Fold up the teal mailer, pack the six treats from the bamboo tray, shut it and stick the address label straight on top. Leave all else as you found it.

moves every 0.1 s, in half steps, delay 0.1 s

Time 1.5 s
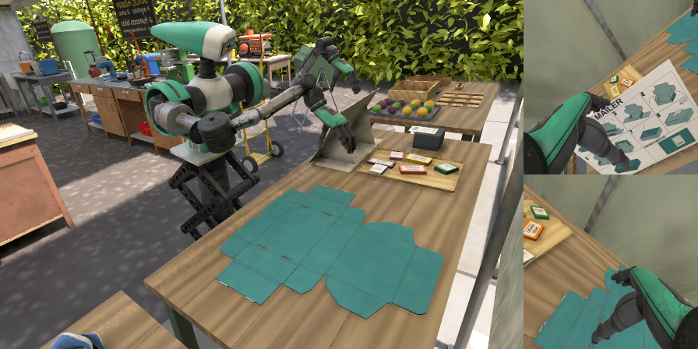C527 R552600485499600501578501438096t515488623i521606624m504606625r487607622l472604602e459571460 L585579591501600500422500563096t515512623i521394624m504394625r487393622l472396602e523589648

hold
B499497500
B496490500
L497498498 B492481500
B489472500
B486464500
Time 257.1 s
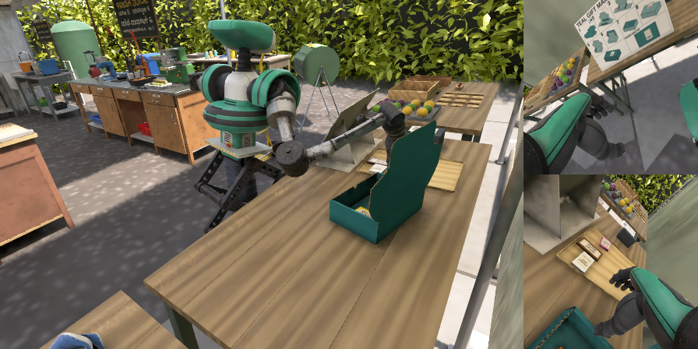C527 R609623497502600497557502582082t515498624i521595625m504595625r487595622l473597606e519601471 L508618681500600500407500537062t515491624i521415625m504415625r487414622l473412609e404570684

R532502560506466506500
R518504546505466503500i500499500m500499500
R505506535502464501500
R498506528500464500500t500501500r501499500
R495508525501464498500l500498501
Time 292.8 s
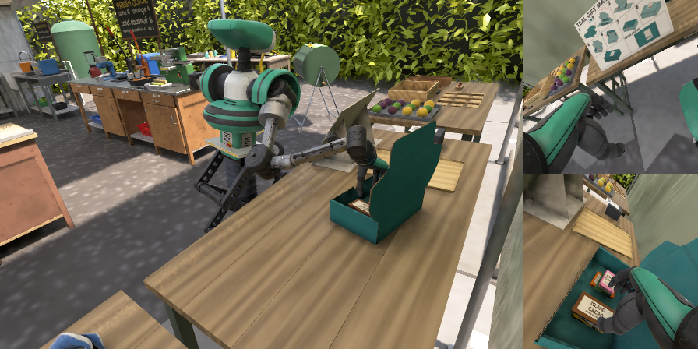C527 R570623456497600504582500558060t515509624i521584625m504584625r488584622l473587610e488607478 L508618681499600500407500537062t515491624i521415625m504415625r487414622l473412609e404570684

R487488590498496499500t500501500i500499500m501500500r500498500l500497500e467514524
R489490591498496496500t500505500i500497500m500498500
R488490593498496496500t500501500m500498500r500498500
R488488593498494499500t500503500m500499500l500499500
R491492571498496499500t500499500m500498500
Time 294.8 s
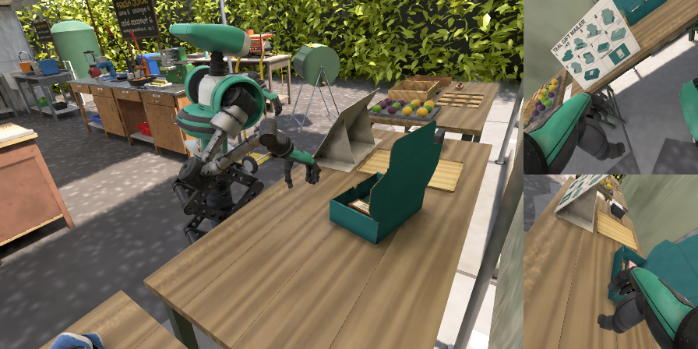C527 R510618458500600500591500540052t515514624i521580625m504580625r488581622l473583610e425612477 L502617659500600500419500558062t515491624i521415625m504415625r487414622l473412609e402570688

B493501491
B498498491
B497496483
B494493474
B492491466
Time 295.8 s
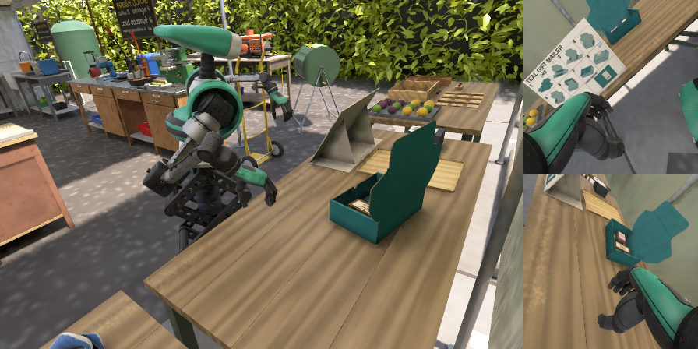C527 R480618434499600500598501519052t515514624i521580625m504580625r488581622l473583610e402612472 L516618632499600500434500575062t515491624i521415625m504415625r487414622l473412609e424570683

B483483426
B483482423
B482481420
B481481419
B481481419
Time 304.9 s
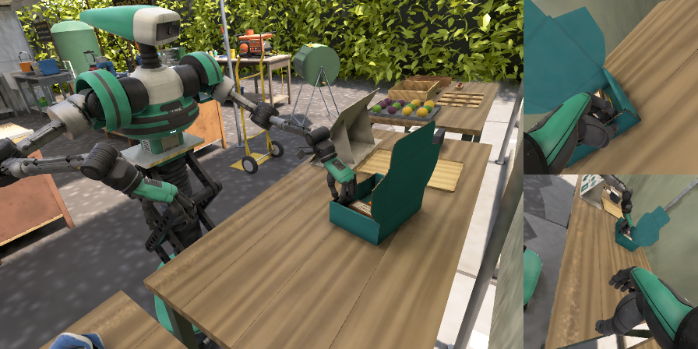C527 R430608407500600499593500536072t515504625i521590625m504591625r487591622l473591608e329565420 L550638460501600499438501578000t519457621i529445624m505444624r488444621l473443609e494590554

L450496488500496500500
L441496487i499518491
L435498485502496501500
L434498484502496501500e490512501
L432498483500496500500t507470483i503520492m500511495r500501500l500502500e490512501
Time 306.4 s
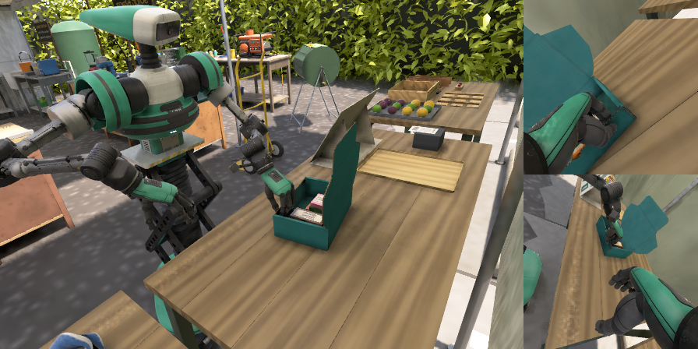C527 R430608407500600499593500536072t515504625i521590625m504591625r487591622l473591608e329565420 L499637448501600499429501570000t515455621i517443625m504445624r488448620l473445609e481603551

L431498485500496500500e480508477
L434498484500496500500e479506474
L436496484502496501500i499524488r500500501e476506472
L440498486502496501500e476506474
L447498489
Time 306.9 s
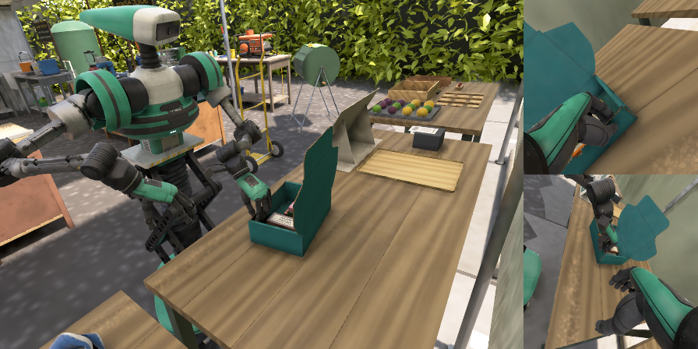C527 R430608407500600499593500536072t515504625i521590625m504591625r487591622l473591608e329565420 L479637444501600499425501567000t517455622i520443625m504446624r487448620l473446609e473606543

L458500491500498500500t503470482r501502499
L468500493
L479502495502498501500
hold
hold
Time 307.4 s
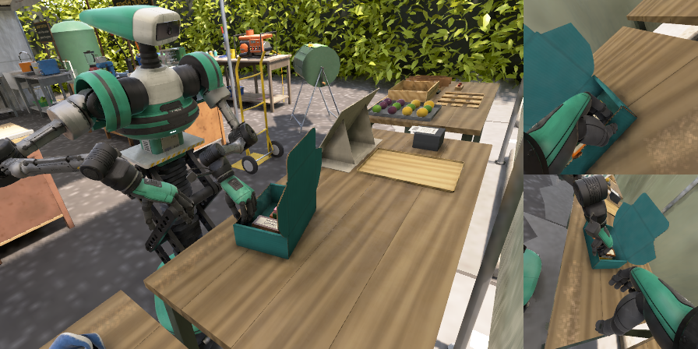C527 R430608406500600499593500536072t515504625i521590625m504591625r487591622l473591608e329565420 L470637442501600500424501565000t517455622i519443625m504446624r488449620l473446609e470607540

hold
L501496510
L502496518
L503496524
L504498527
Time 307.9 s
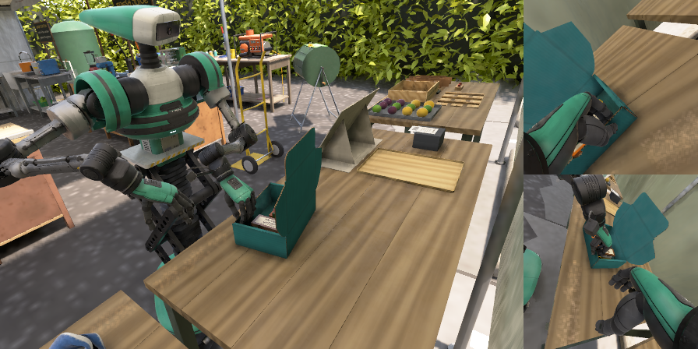C527 R430608406500600499593500536072t515504625i521590625m504591625r487591622l473591608e329565420 L470637444500600500424500565000t517455622i519443625m504446624r488448620l473446609e471607543

L503498528
L503500528
L500500524
L501502520
L501500513
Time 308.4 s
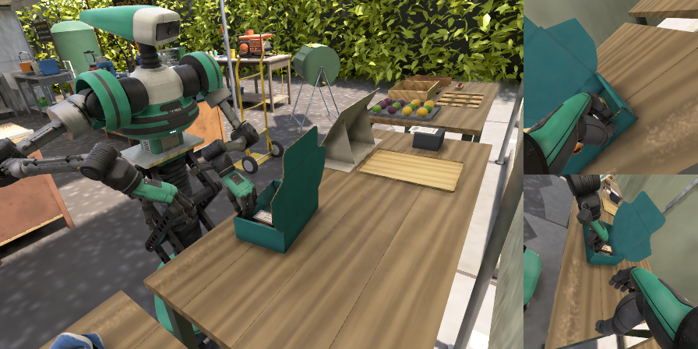C527 R430608406500600499593500536072t515504625i521590625m504591625r487591622l473591608e329565420 L471637451501600500424501565000t516456622i519443625m504445624r488447621l473446609e472608548

hold
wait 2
L500500500t501484492i501512495m500505497r500501500
Lt501500500i500501500m500501500r500501500
L499500502t500501500i499499500m500499500r500499500l500499500
Lt500501500i499498500m500498500r500498500l500498500
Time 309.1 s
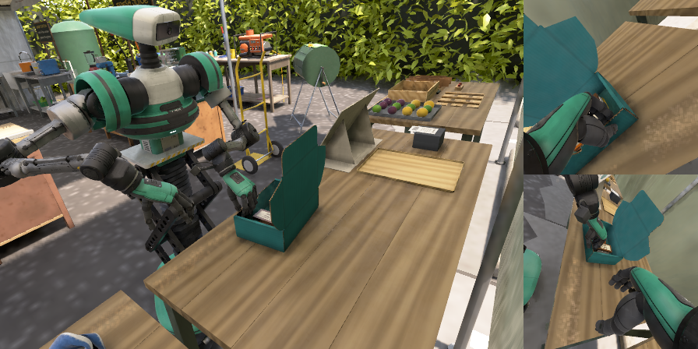C527 R430608407500600499593500536072t515504625i521590625m504591625r487591622l473591608e329565420 L471637452501600500424500565000t517458622i520442625m504445625r488447621l473446609e472609550

Lt500501500i500498500m500498500r500497500l500497500
L497500501m500498500
Lt500506500i500496500m500496500r500494500l500494500
L499500502t499508501i501496500m500496500r500494500l500493500
L499500502t499508502r500495500l500493500
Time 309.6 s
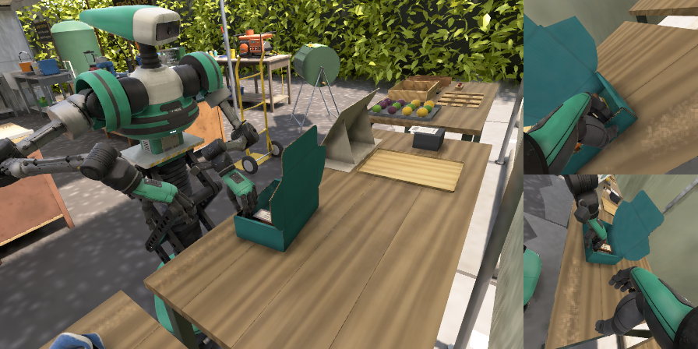C527 R430608407500600499593500536072t515504625i521590625m504591625r487591622l473591608e329565420 L470638452500600500424500565005t516460622i519439625m504441625r488443621l473442609e472609550

L499498502498500499500i501500500
Lt499506501i501499500m500496501r500496501l499496500
hold
L500500500l500498500
Lt500501500i500499500
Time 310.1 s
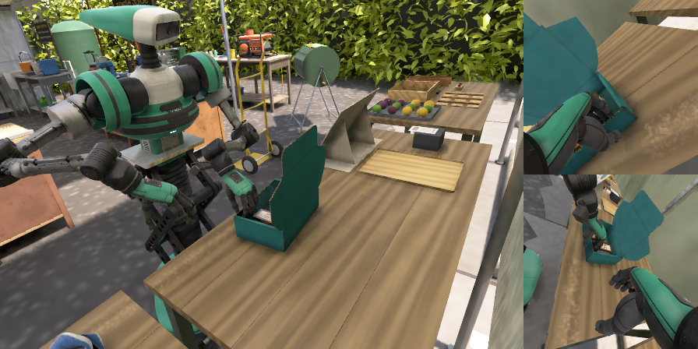C527 R430608407500600499593500536072t515504625i521590625m504591625r487591622l473591608e329565420 L470638453501600500424501565021t515471624i521436625m504435625r488435622l472433609e472609550

Lt500503500i500497500m500497500r500497500l500497500
L497500501i500497500
hold
hold
L500482500t500502500i500498500m500498500r500498500l500498500
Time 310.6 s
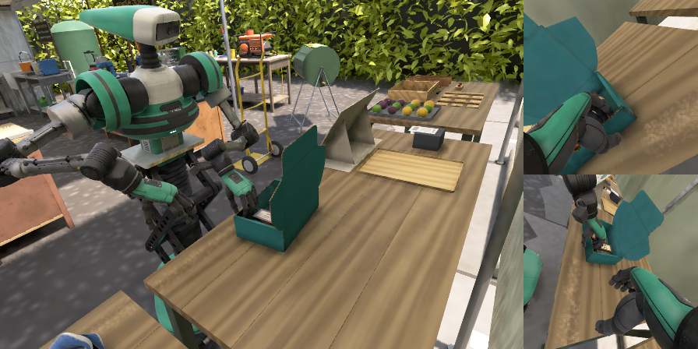C527 R430608407500600499593500536072t515504625i521590625m504591625r487591622l473591608e329565420 L470638453501600500424501565027t515474624i521433625m504432626r488432622l472430609e472609550

L500450500
L502428504500502500500t500503500i500497500m500497500r500497500l500496500e518484483
L508420510498506499500
L522430522497514498500t500504500i500496500m500496500r500496500l500496500
L536448536493524496500
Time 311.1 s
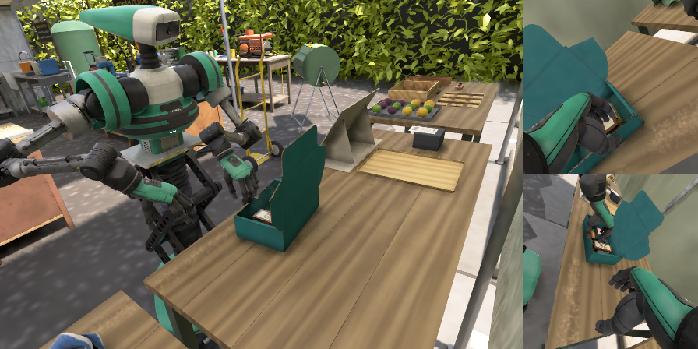C527 R430608406500600499593500536072t515504625i521590625m504591625r487591622l473591608e329565420 L472621455502600498428503569034t515477624i521429625m504428626r488428622l473425609e477606549

L545460547490530493500t500505500i500496500m500496500r500496500l500496500
L547466551489532495500i500497500r500497500
R508496506499494497500t500499500i500501500m500501500 L547468551489534495500t501504500i500496500m501496500r500496500l500496500
R524490511496486492500 L549470550489534495500t501503500i500497500
R538486516491480489500t500498500i500501500r500501500l499503499 L549470550489534495500t500504500i500496500m500496500r500496500l500496500
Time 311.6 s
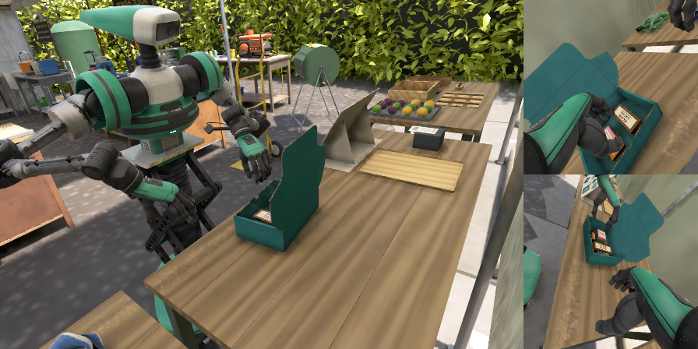C527 R431607407502600499592499539073t515503625i521591625m504591625r487591622l473591608e330565420 L484612466505599488449513585045t515483624i521423625m504423626r488423622l473420609e485602567

R542484516491478489500i500501500 L550470551488532492500
R541484518492476487500i500501500m500501500r500502500 L547470548488532492500t500504500i500496500m500496500r500496500l500496500
R541484518492476487500i500501500r500501500 L545470545491534492500t500503500
R541484518492478487500t500499500i500501500m500502500r500501500l500501500 L541472535492532490500t500504500i500496500m500496500r500496500l500497500
R540486515492478487500i500501500 L536476525493532488500t500503500
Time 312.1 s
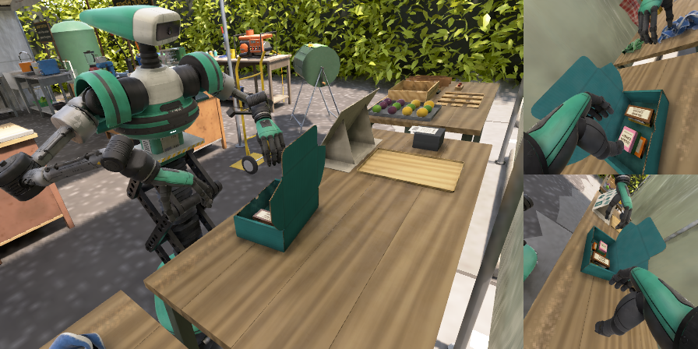C527 R443603412514599492581493558076t515502625i521592626m504592625r487593622l472594607e339575419 L497603479507597477480524595055t515488624i521418625m504418626r488418622l473415609e491589592

R540486515492478487500t500498500i500501500r500501500 L530480516496530485500t500504500i500497500m500497500r500496500l500498500
R540486515492478487500i500501500r500501500l500502499 L528482509495528482500i500498500l500498500
R539484517492476487500i500501500m500501500r500502500 L525484505496530481500t500503500i500497500m500497500r500497500l500497500
R539484517492476487500i500501500r500501500 L524486504499530480500
R542486516492478487500t500499500i500502500m500501500r500501500l499503499 L522486503499528480500t500503500i500497500m500497500r500497500l500498499
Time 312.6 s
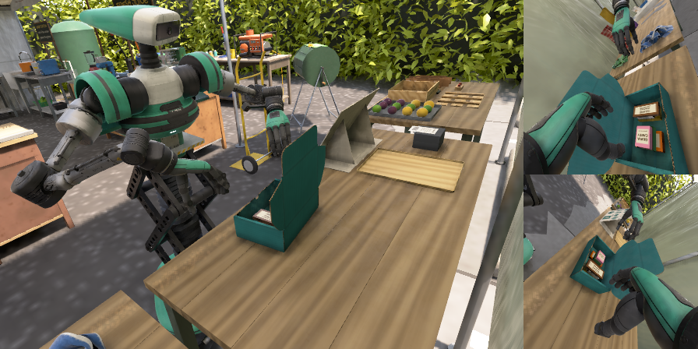C527 R456599416529595489564490576080t515499624i521594626m504594625r487595622l473593608e352581418 L505598482516594469515528595065t515493624i521413625m504413626r488412622l473411609e493579600

R542486516492478487500i500501500r500501500 L521486502497528479500
R539486517491478489500i500501500m500501500 L522486503497530479500t500504500i500497500m500497500r500497500l500496499
R539484517491478489500r500501500 L522486503497530479500
R540484515493478488500t501499500i500501500m500502500r500501500l500501499 L522486503499530480500t500503500i500497500m500497500r500497500l499494498
R540486515493478488500 L522486503499528480500
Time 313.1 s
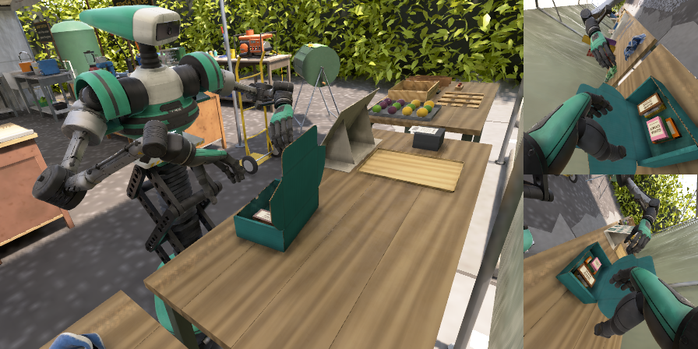C527 R468594420542590488545491589083t515498624i521595626m504595625r487596622l472596607e365584417 L512594482524589462546524585073t515497624i521409625m504409626r488409622l473409608e495577598

R540486515492476487500t500499500i500501500r500501500l500502499 L522486503497528479500t500503500i500497500m500497500r500497500l499496499
R540486515492476487500t500499500r500501500 L522486503497530479500
R540486515492478487500t500499500i500501500m500501500r500502500 L522486503499530480500t500503500i500497500m500497500r500497500l500497499
R540484515492478487500 L522486503499528480500e510494485
R540486515492478487500t500499500i500501500m500501500l500503499 L522484503497528479500t500503500i500497500m500497500r500497499l500496498
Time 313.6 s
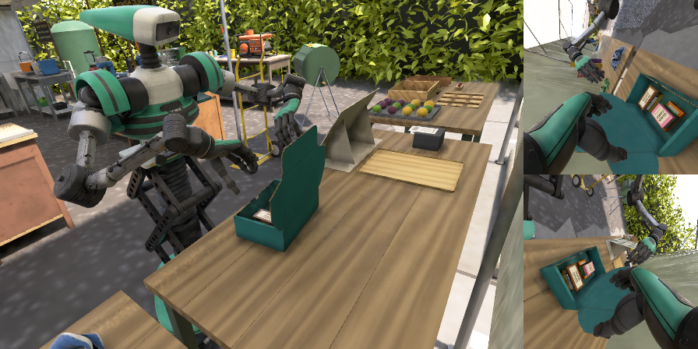C527 R478591424553584491526493596086t515497624i521597626m504597625r487598622l473596607e374584418 L517590482529584453569515570081t515501624i521406625m504406626r488405622l472405607e497578595

R540486515492478487500 L522486503497530479500l500498499
R540486515492478487500t500499500i500501500m500501500r500501500 L522486503499530480500t500503500i500497500m500497500r500497500l500498499
R540484515492478487500 L524486504499528480500
R531488511492482490500 L518490502500522483500
L509494501
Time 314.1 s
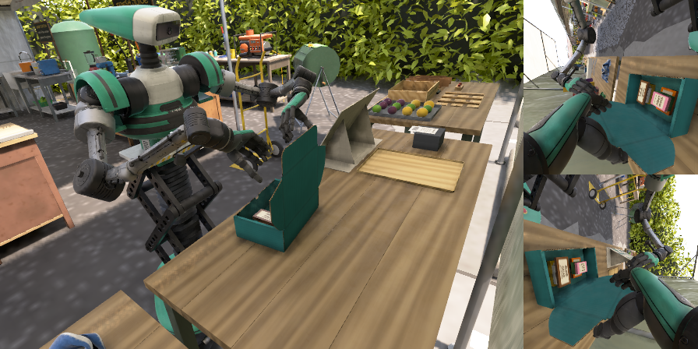C527 R490587428564577498505499600088t515495624i521598626m504598625r487599622l473599605e387582420 L524586483530577444587502549088t515505624i521402625m504402626r488401622l472401605e499577590

R502498501
L497500501500500500500
hold
L500500500
R519506489500498500500 L521504487500502500500
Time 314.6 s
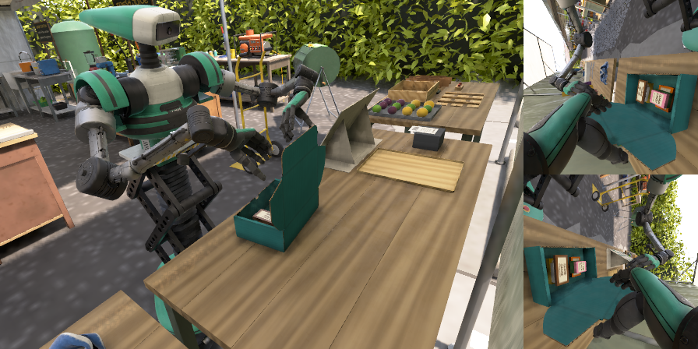C527 R491586429564576498503500600088t515495624i521598626m504598625r487599622l473599605e389581420 L524586483530576443589500546089t515505624i521401625m504402626r488401622l472401605e500576589

R551516467500496500500 L556512468500504500500
R557530461 L563528463
R533546479 L537546477
R508554496500502500500 L510556492
R496552502498504499500 L497554501499496497500
